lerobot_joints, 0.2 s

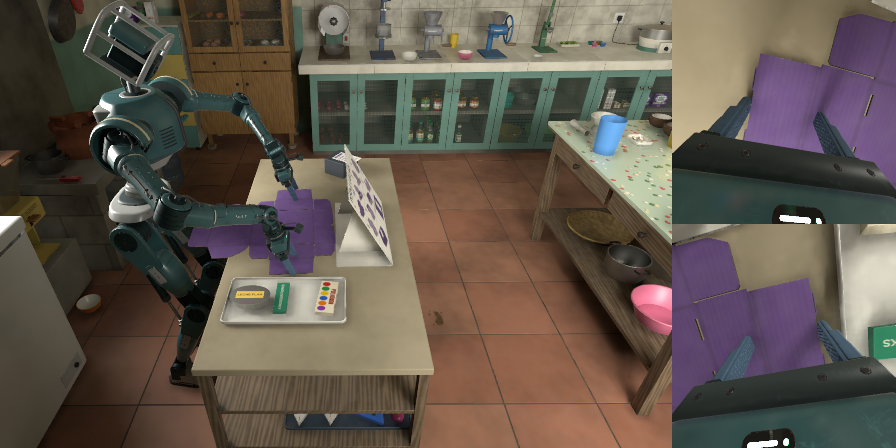R joints 68 47 -96 87 60 -51 47, 538 -254 16, 34 5 -94, 8 -100 -3, 89. L joints 66 47 -97 98 49 -59 70, 497 224 16, 35 1 -94, 8 -100 3, 88. Torso joints 425. Base. Camera 734 -1469 980, -3 83 -55, 100 3 -1
{"right_j1.pos": 67.6, "right_j2.pos": 46.8, "right_j3.pos": -96.4, "right_j4.pos": 86.8, "right_j5.pos": 60.2, "right_j6.pos": -51.1, "right_j7.pos": 47.1, "right_grip.pos": 81, "left_j1.pos": 65.8, "left_j2.pos": 46.8, "left_j3.pos": -96.8, "left_j4.pos": 97.7, "left_j5.pos": 49.0, "left_j6.pos": -58.8, "left_j7.pos": 70.1, "left_grip.pos": 80, "t1.pos": 425.2, "forward.pos": 0.0, "left.pos": 0.0, "turn_left.pos": 0.0}

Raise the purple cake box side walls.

{"right_j1.pos": 68.4, "right_j2.pos": 43.5, "right_j3.pos": -98.3, "right_j4.pos": 87.1, "right_j5.pos": 54.6, "right_j6.pos": -57.0, "right_j7.pos": 51.3, "right_grip.pos": 77, "left_j1.pos": 67.0, "left_j2.pos": 42.5, "left_j3.pos": -98.1, "left_j4.pos": 96.4, "left_j5.pos": 47.7, "left_j6.pos": -65.8, "left_j7.pos": 71.4, "left_grip.pos": 77, "t1.pos": 423.7, "forward.pos": 0.1, "left.pos": 0.0, "turn_left.pos": 0.0}
